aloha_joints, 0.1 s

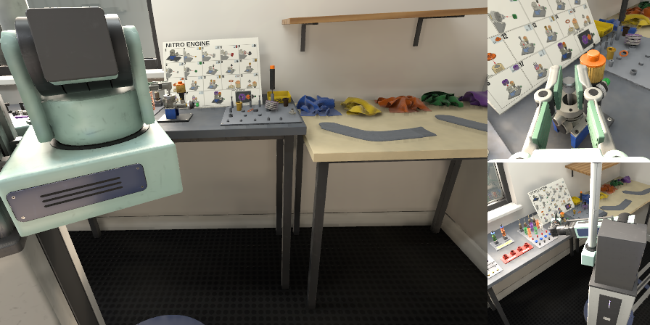R joints -89 74 14 14 -89 -74 -75, 278 525 981, 97 24 -9, 25 -97 0, 14. Torso joints 642. Base. Camera 68 -543 1161, 39 81 -44, 89 -45 -5
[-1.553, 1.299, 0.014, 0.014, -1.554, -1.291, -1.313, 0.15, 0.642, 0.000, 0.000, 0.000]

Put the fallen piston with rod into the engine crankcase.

[-1.553, 1.284, 0.015, 0.015, -1.559, -1.291, -1.297, 0.00, 0.642, 0.000, 0.000, 0.000]
